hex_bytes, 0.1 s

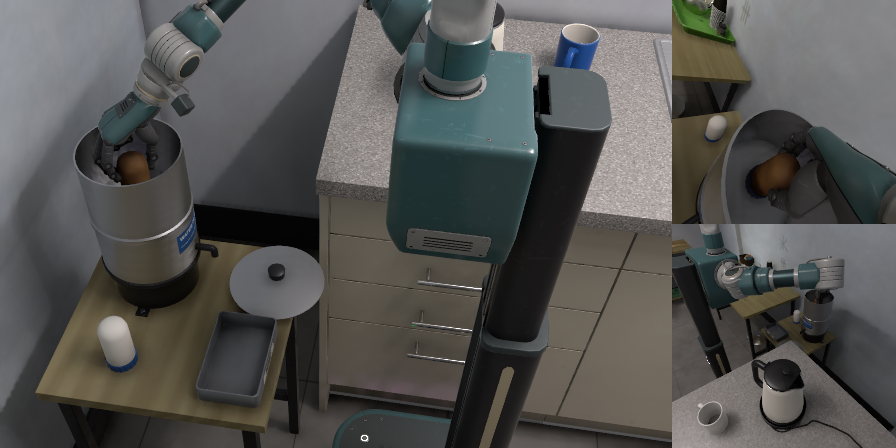R -333 899 983, 0 100 0, -91 0 -42, 43, tips 15 19 124, 24 77 125, 6 76 125, -10 43 56, -22 42 51. Base. Camera 1189, 1 72 69, 100 -2 0

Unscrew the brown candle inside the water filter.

80380080C7EF7F86EAB6380780D7FF800800800800800800800800800800800800800800800
